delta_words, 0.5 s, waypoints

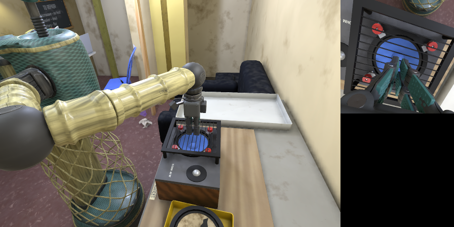R 52 485 596, 0 100 0, 22 0 98, 6. Base. Camera 1551, -5 56 83, 100 8 0

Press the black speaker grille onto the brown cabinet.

R down 12 tipaway 0 open 2 B500500500
